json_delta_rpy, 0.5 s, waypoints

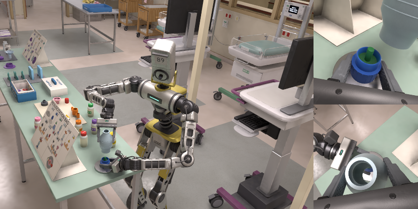R 481 -21 166, 43 43 -79, 70 -71 0, 71. L 503 -1 31, 22 -91 -35, -97 -24 0, 52. Base. Camera 1434 1037 1159, -70 -54 -46, -65 76 10

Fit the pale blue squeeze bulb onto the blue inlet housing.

{"right": {"position": {"x": 28.0, "y": 27.6, "z": -28.2}, "rotation": {"roll": 0.1, "pitch": -0.6, "yaw": 0.0}, "grip": 0.55}, "left": {"position": {"x": 0.5, "y": 0.5, "z": 0.0}, "rotation": {"roll": 0.0, "pitch": 0.0, "yaw": 0.2}, "grip": 0.38}}
